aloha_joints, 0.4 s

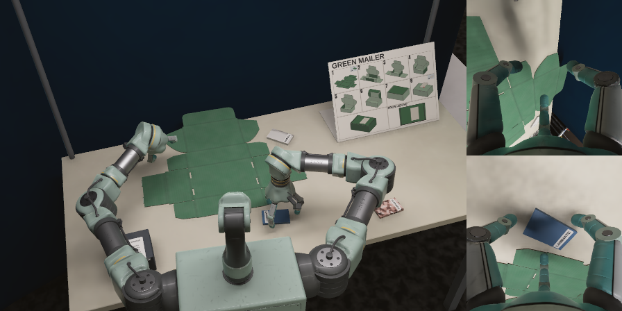R joints 87 42 -92 112 -126 105 133, 456 -186 29, -1 0 -100, 10 100 0, 97, tips 0 -56 146, 48 28 147, -49 28 147. L joints 81 27 -71 70 -150 79 54, 763 188 115, 65 -6 -76, 65 56 51, 80, tips 0 49 147, 42 -24 147, -41 -24 147. Torso joints 254. Base. Camera -640 55 1409, 71 -6 -70, -14 -99 -4
[1.407, 0.472, -1.245, 1.219, -2.611, 1.376, 0.937, 0.56, 0.000, 0.049, 0.147, 0.042, -0.024, 0.147, -0.041, -0.024, 0.147, 1.525, 0.730, -1.611, 1.961, -2.207, 1.837, 2.322, 0.68, 0.000, -0.056, 0.146, 0.048, 0.028, 0.147, -0.049, 0.028, 0.147, 0.254, 0.000, 0.000, 0.000]

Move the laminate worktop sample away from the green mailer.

[1.407, 0.471, -1.245, 1.217, -2.611, 1.375, 0.937, 0.57, 0.000, 0.049, 0.147, 0.042, -0.024, 0.147, -0.042, -0.024, 0.147, 1.489, 0.729, -1.619, 1.953, -2.232, 1.807, 2.332, 0.68, 0.000, -0.056, 0.146, 0.049, 0.029, 0.147, -0.049, 0.028, 0.147, 0.254, 0.000, 0.000, 0.000]
